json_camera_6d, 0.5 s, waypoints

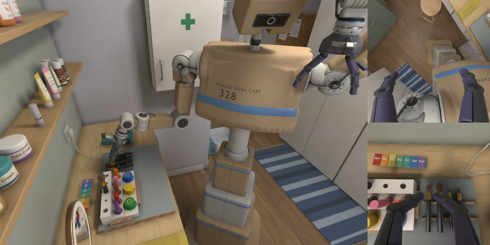R -378 184 1039, -45 81 37, -26 -52 81, 18, tips 0 -18 146, 0 17 147. L 419 -108 595, 0 84 54, -93 -20 32, 126, tips 0 75 146, 0 -74 147. Base. Camera 1620, -1 -84 -54
{"right": {"position": [-0.378, 0.184, 1.039], "rotation": [-0.851, -0.270, -0.450, -0.263, -0.522, 0.812], "gripper": 0.018, "thumb": [0.000, -0.018, 0.146], "index": [0.000, 0.017, 0.147]}, "left": {"position": [0.419, -0.108, 0.595], "rotation": [-0.379, 0.503, -0.776, -0.925, -0.202, 0.321], "gripper": 0.126, "thumb": [0.000, 0.075, 0.146], "index": [0.000, -0.074, 0.147]}, "base": [0.000, 0.000, 0.000]}

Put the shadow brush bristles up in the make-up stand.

{"right": {"position": [-0.409, 0.161, 1.145], "rotation": [-0.957, 0.131, -0.259, -0.289, -0.372, 0.882], "gripper": 0.019, "thumb": [0.000, -0.018, 0.146], "index": [0.000, 0.018, 0.147]}, "left": {"position": [0.419, -0.108, 0.595], "rotation": [-0.379, 0.503, -0.776, -0.925, -0.202, 0.321], "gripper": 0.126, "thumb": [0.000, 0.075, 0.146], "index": [0.000, -0.074, 0.147]}, "base": [0.000, 0.000, 0.001]}
